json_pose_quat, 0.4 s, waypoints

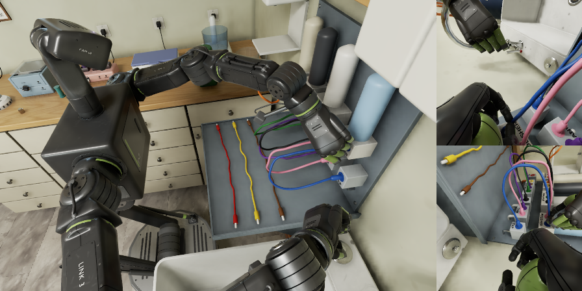R 561 -367 161, 71 -13 -69, 17 98 0, 7, tips 18 32 106, 18 63 108, 6 44 74, -10 40 66, -21 39 60. L 626 -184 227, 70 15 -70, 0 98 22, 0, tips 17 -35 107, 20 -50 108, 6 -45 63, -10 -43 56, -22 -42 51. Base. Camera 329 -544 676, 2 70 -72, 99 -12 -9
{"right": {"position": [0.561, -0.367, 0.161], "rotation": [0.391, 0.080, 0.916, -0.035], "gripper": 0.007, "thumb": [0.018, 0.032, 0.106], "index": [0.018, 0.063, 0.108], "middle": [0.006, 0.044, 0.074], "ring": [-0.010, 0.040, 0.066], "little": [-0.021, 0.039, 0.060]}, "left": {"position": [0.626, -0.184, 0.227], "rotation": [0.376, 0.043, 0.920, 0.100], "gripper": 0.000, "thumb": [0.017, -0.035, 0.107], "index": [0.020, -0.050, 0.108], "middle": [0.006, -0.045, 0.063], "ring": [-0.010, -0.043, 0.056], "little": [-0.022, -0.042, 0.051]}, "base": [0.000, 0.000, 0.000]}

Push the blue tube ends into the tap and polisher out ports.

{"right": {"position": [0.563, -0.367, 0.161], "thumb": [0.017, 0.031, 0.106], "index": [0.018, 0.063, 0.107], "middle": [0.006, 0.044, 0.075]}, "left": {"position": [0.619, -0.184, 0.225], "thumb": [0.020, -0.056, 0.094], "index": [0.023, -0.031, 0.093], "middle": [0.006, -0.044, 0.063], "ring": [-0.010, -0.044, 0.055]}, "base": [0.001, 0.000, 0.000]}
